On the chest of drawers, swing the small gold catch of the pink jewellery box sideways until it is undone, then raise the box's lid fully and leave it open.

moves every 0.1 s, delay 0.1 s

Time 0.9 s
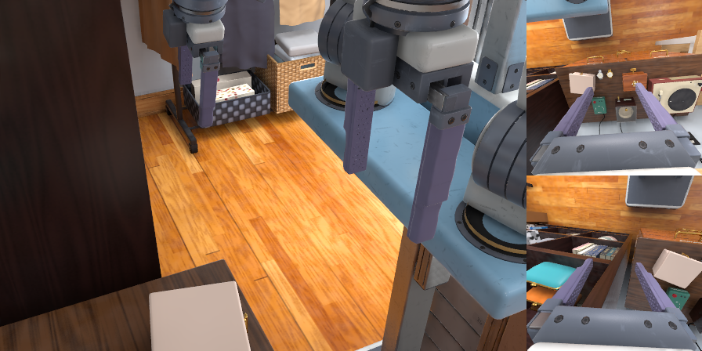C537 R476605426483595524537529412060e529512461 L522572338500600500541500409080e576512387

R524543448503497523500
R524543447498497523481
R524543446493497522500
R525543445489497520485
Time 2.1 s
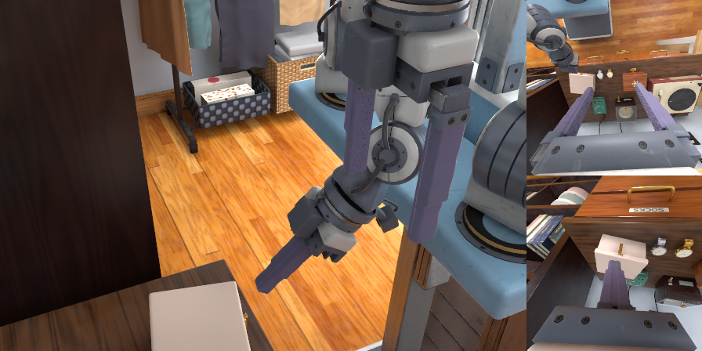C537 R499644377441581494522508403000e536529418 L522572338500600500541500409080e576512387

R509513483491502498500
R505507491
R502503495
R501501498
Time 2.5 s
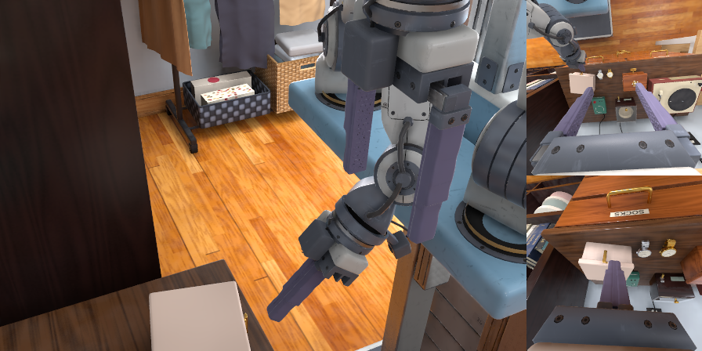C537 R501647372442581489520500402000e537531416 L522572338500600500541500409080e576512387

hold
hold
R492510498
R484520497500501500500
R479527498
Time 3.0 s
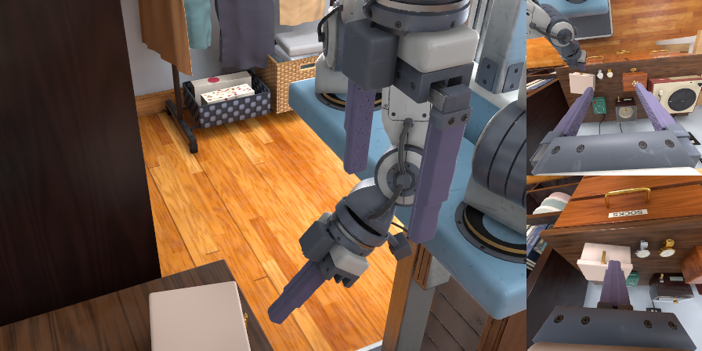C537 R500649372443581489520500402000e536533414 L522572338500600500541500409080e576512387

R480526501
R485519506
R490511510
R494505513
